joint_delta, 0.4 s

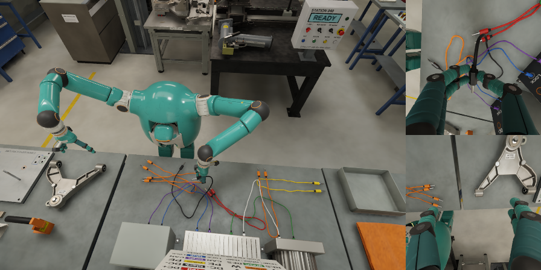R joints 3 127 21 107 -52 90 -63, 346 -380 1146, -1 -1 -100, 0 -100 1, 126, tips 0 -75 146, 12 74 147, -12 74 147. L joints 128 83 -116 125 -69 64 75, 376 233 1009, 2 -11 -99, 94 33 -2, 10, tips 0 14 145, 12 -13 146, -12 -14 146. Torso joints 474. Base. Camera 815 285 1972, -59 -5 -80, -8 100 0

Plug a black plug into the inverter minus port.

R500501500499500500499500t500500500i500500500m500500500 L472466424353472451842490t500479489i500518492m500517493
